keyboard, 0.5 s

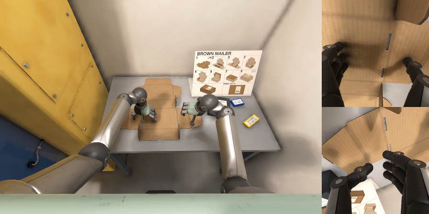R 163 702 467, -18 90 40, -94 -28 20, 18, tips 0 -13 142, 23 22 146, 0 22 146, -23 23 146. L -103 774 471, 1 100 5, -100 1 -2, 112, tips 0 66 145, 23 -66 146, 0 -64 147, -23 -64 147. Base. Head 0 54. Camera 1644, 0 81 58, 100 0 0

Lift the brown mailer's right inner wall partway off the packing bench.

R> d80 f30 q3 j10 z10 thumb 0 -2 1 L> x15 index 0 2 0
